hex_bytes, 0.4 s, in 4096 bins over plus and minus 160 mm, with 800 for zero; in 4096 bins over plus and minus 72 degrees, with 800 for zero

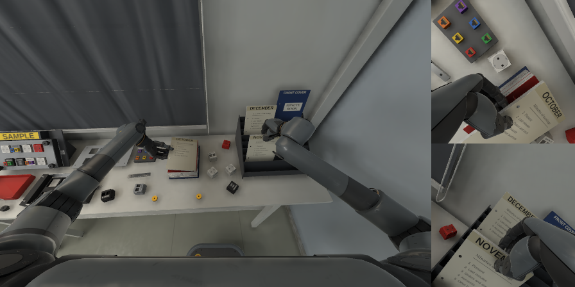R 232 491 448, -1 99 17, -4 -17 98, 12, tips 16 33 123, 25 62 124, 6 61 124, -14 60 121. L -244 624 466, 93 37 6, 37 -93 0, 9, tips 17 -32 123, 25 -58 124, 6 -57 124, -13 -56 121. Base. Head 0 50. Camera 722, 0 77 64, 100 0 0

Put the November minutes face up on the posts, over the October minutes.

7FD7DC7FC8C280C800F558007EF8017FD7D68018007CA8018077EB7F97FF75D7C79C27E97E4D807FF7DE7FE80080080080080C7FF8057E0800800800800800800
